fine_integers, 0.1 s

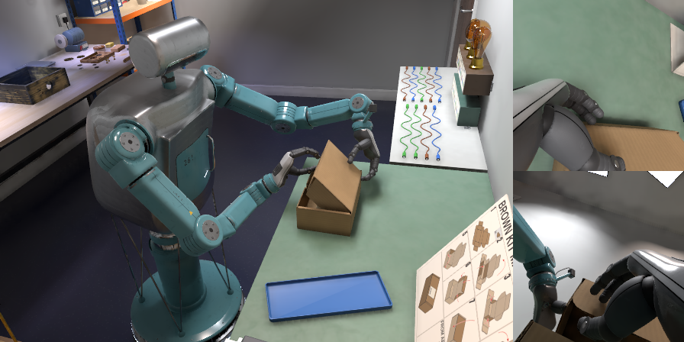R 494 156 887, 85 52 -10, 11 0 99, 33, tips 15 23 124, 21 71 125, 3 71 124. L 630 181 865, -25 -91 -32, -64 -9 76, 59, tips 15 -9 124, 21 -84 126, 4 -83 125. Base. Camera 806 -968 1582, -35 77 -52, 93 37 -8
49393,15646,88650,10006,16767,15706,3341,1530,2258,12421,2147,7138,12544,304,7061,12437,62974,18148,86520,17164,-8343,2450,5936,1528,-942,12431,2128,-8417,12559,450,-8339,12522,0,0,0

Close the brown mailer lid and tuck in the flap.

49692,15630,88464,10078,16836,15663,3197,1513,2248,12419,2150,7131,12547,368,6734,12423,62963,18124,86503,17151,-8328,2409,5806,1511,-942,12430,2124,-8438,12559,401,-8060,12470,2,-7,2
